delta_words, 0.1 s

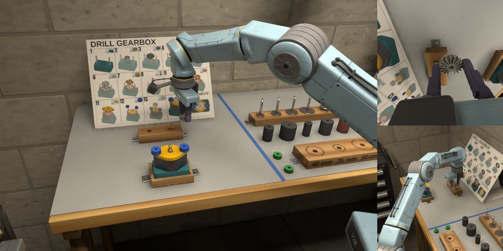R -13 414 802, -1 100 1, 38 1 -92, 37. Base. Camera 506, 1 50 87, 100 -1 0

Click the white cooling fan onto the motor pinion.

R left 15 up 20 near 61 ccw 11 close 37 B500500500
